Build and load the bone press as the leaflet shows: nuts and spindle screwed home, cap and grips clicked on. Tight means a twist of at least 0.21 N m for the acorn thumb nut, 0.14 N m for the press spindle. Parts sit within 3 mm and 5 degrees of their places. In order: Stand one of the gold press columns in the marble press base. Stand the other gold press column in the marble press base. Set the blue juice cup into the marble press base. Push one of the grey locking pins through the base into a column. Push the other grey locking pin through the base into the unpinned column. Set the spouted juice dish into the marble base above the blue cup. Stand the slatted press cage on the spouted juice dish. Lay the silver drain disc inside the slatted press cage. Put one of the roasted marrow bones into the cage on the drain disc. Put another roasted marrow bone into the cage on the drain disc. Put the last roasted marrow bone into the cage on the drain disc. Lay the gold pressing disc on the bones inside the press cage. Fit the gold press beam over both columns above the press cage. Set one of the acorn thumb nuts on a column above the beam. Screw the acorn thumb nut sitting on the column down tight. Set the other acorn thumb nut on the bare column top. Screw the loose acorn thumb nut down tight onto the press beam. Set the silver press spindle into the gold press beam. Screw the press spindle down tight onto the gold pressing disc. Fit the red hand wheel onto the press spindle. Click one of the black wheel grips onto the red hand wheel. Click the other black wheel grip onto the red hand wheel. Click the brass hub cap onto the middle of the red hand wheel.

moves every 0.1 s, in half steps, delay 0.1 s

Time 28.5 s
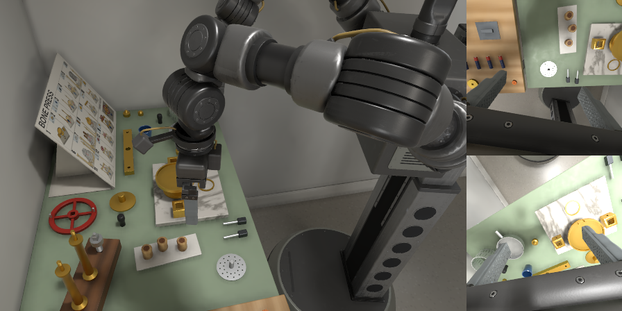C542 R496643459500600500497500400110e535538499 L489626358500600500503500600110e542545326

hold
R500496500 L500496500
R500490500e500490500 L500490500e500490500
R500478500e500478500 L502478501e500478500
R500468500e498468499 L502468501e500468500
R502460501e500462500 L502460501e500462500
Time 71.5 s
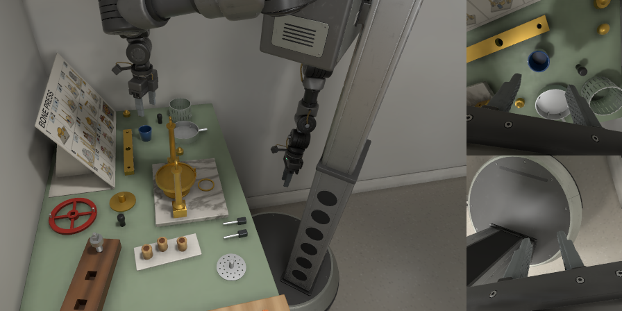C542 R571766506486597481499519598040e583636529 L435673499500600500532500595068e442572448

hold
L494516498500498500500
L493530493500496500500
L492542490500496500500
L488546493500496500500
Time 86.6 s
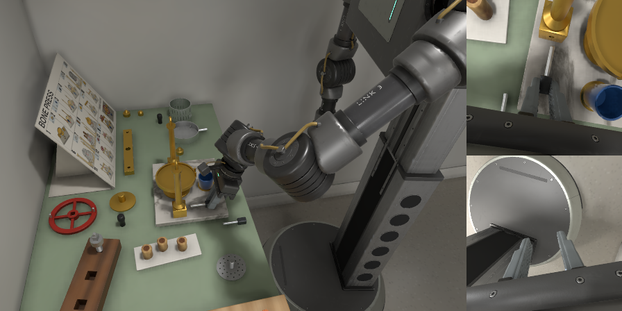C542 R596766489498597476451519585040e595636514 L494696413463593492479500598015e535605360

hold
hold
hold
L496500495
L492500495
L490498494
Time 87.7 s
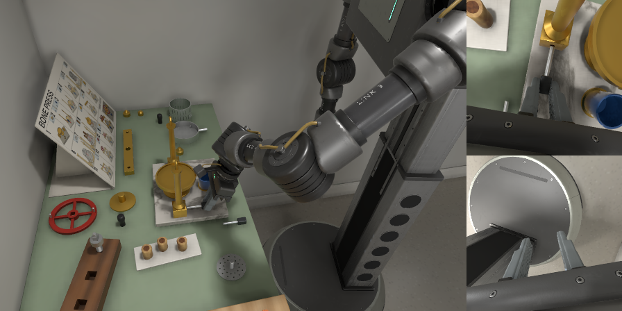C542 R596766489498597476451519585040e595636514 L491696411463593493480500598015e534604359

L489498498
L489498498
L489500498
L489500498
L489498498
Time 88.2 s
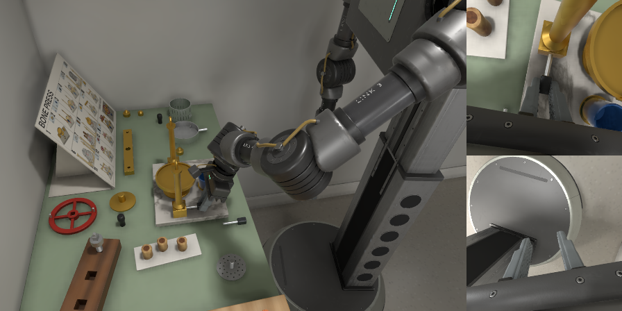C542 R596766489498597476451519585040e595636514 L488696411463593493480500598015e534603360

L489498498
L488500497
L488500497
L489498498
L489498498
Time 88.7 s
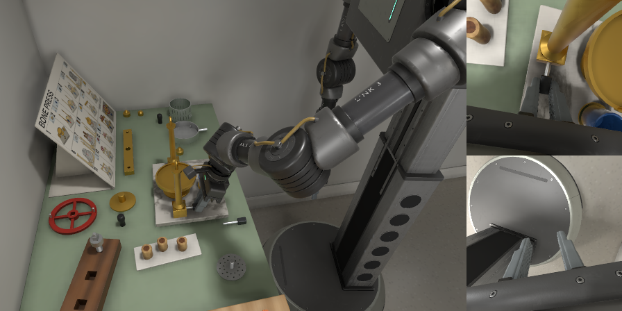C542 R596766489498597476451519585040e595636514 L485696410463593493480500598015e533602361

L489500498e491492506
Re498500506 L489500498
L488498500
L489498498
L489498498
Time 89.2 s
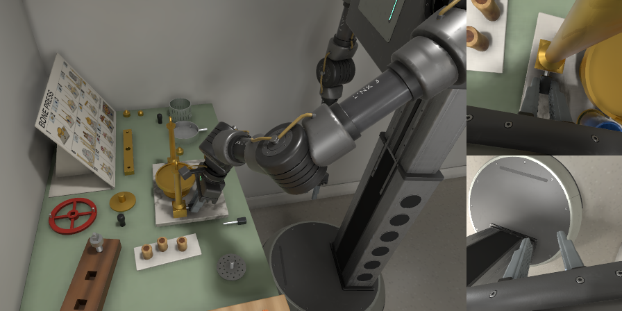C542 R596766489498597476451519585040e595636515 L482696410463593493480500598015e531601362

L491500499
hold
hold
L496500500500500500513
hold
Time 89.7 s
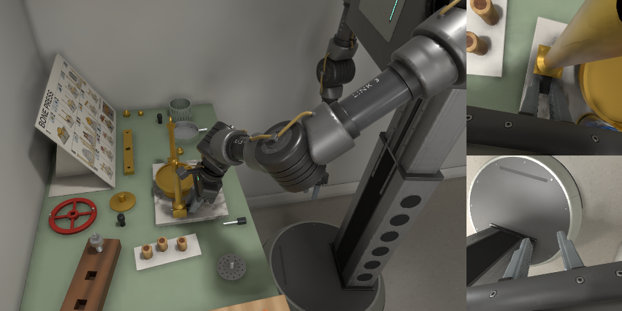C542 R596766489497597476451519585040e595636515 L481696409463593493480500598015e531601362

hold
hold
hold
hold
hold
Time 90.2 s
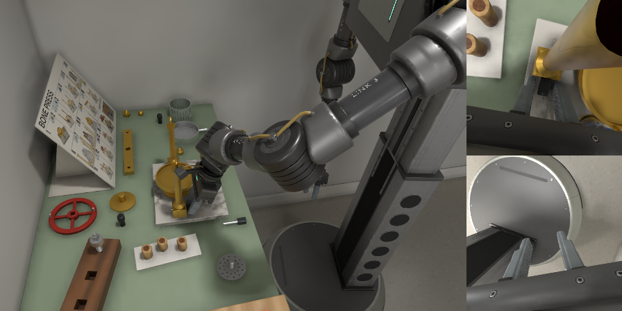C542 R596766489498597476451519585040e595636515 L480696409463593493480500598028e531601363

L509482501
L522464502500500500508
L543460499500500504500
L564470496498498511500e521508459
L583486493498498515500e530516460
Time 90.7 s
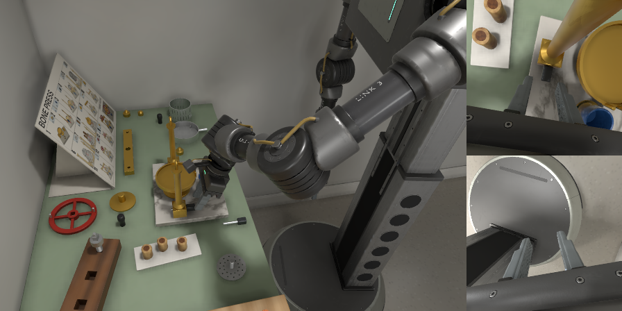C542 R596766489498597476451519585040e595636515 L489688409460591492480499598036e533601355

L594502491497500517500e535520463
L599510489495498518500e533520471
L598514491495498518500e519510486
L594516491495498518500e498500503
L589518490497500517500
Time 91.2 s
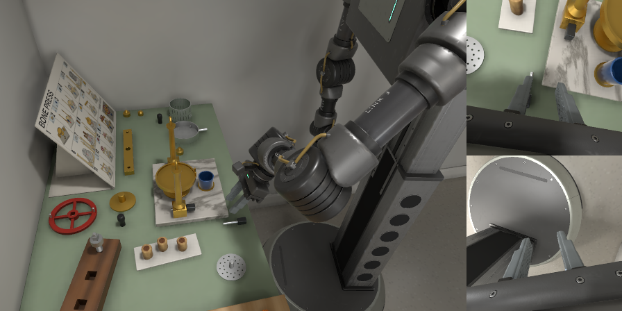C542 R596766489498597476451519585040e595636515 L514690407445583488478500598036e539604350

L566516492497500512500
L545516493497498508500
L524512496
hold
hold
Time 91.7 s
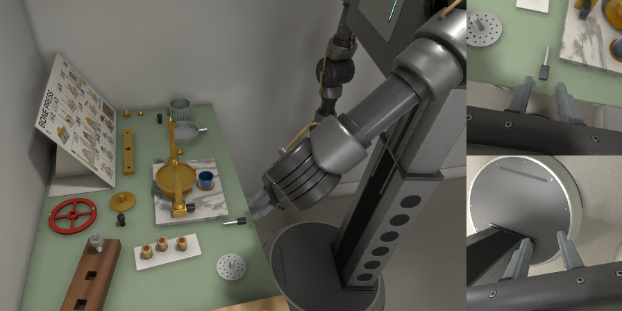C542 R596766489498597476451519585040e595636515 L525693405440579487478499597036e536604355

L493512496
L484522495
L479528496e496500510
L477528495497500501500e502504504
L483526494e504504505
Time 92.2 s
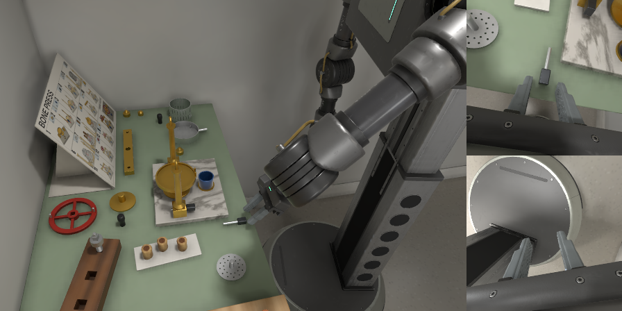C542 R596766490498597476451519585040e595636515 L520699404440579486478500597036e536604357

Re499500497 L486520496e501502506
L492512497e499500502
Le498500499
hold
L500498500500500500464
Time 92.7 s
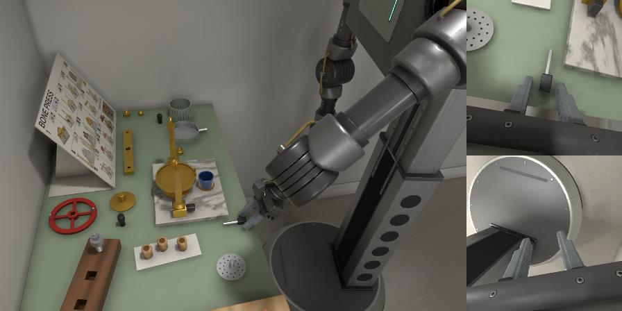C542 R596766489498597476451519585040e595636515 L519702404440579486478501597036e536605358

hold
L500500500
hold
hold
hold
hold
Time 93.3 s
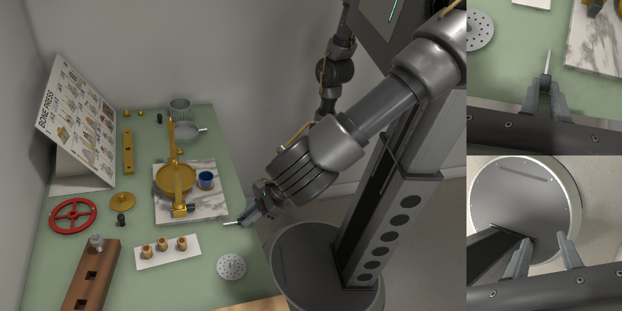C542 R596766489498597476451519585040e595636515 L519702404440579486478501597015e536605358

hold
L497478498
L491450492503500499500
L476428478
L467414470
L484412485
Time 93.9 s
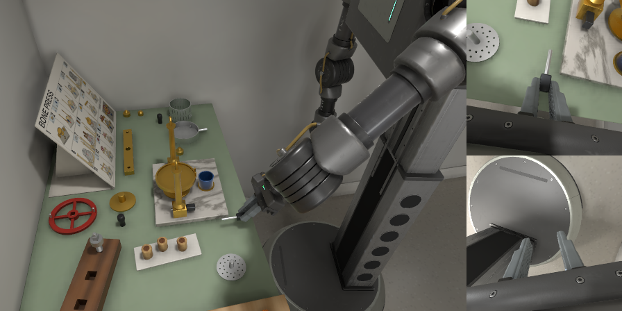C542 R596766489498597476451519585040e595636515 L515690401440579487478500597015e537599345

L508420505
L525440520
L526462526497500501500
L517484518
L507496507
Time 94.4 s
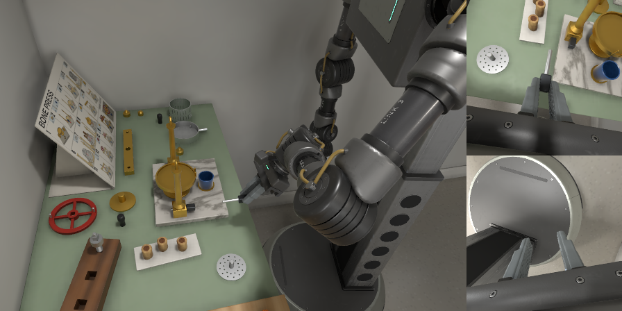C542 R596766489497597476451519585040e595636515 L518674403440579486478500598015e548605338

hold
L500500500
hold
B500500495
B501500486
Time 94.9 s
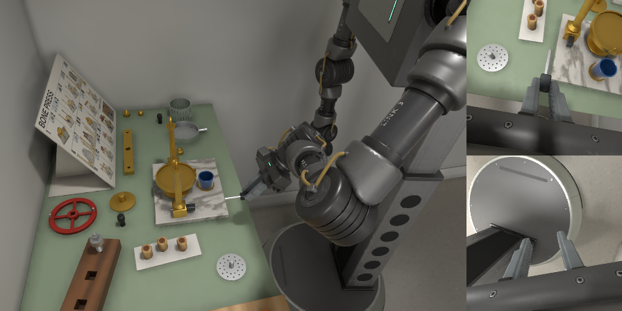C542 R596766489498597476451519585040e595636515 L519674403440579486478500598015e547605339

B502500475
L498500503 B503500466
B503500457
B504500448
R502500501 B504500441
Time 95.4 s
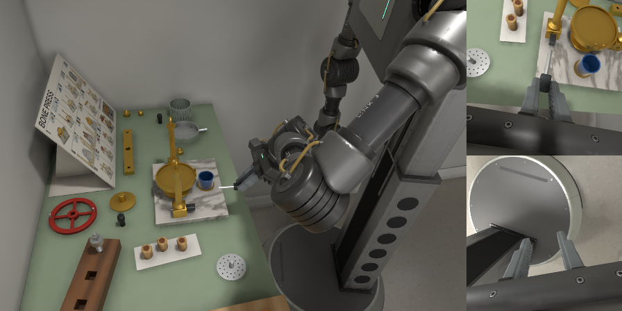C542 R599766492495597477461519590040e603636518 L513674416439579493490500599015e531605350

B505500434
B505500429
L499500502 B506500424
L501500503 B506500422
B506500419
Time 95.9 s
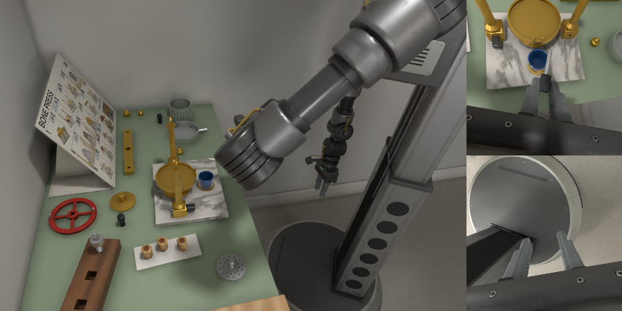C542 R609766495489597479486519597040e619636520 L505674444439579509516500599015e505606377

B506499418
B506499418
B506499421
B505499424
L500498500502502501500 B505499429
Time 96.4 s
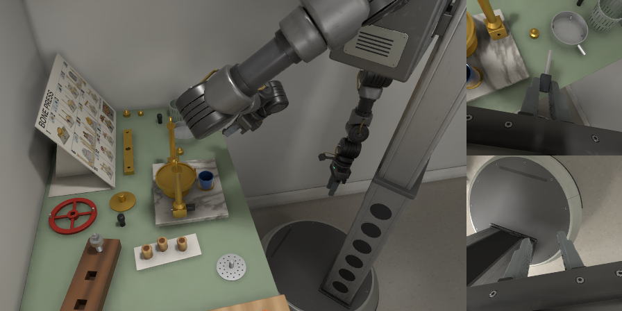C542 R619766496484597483512519597040e634636517 L506674475444579525542500591015e489606406

B505500434
L500500500500500500500 B505500442
B504500448
L499500497 B503500456
B502500466
